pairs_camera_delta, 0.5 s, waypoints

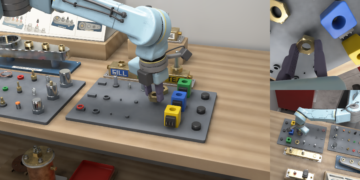R 59 14 901, 15 80 58, 67 35 -66, 30. Camera 496, -3 -87 -49

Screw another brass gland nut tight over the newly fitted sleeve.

position x=-26 y=-145 z=+84 rotation rx=+0.2 ry=-5.6 rz=-3.0 grip=-10
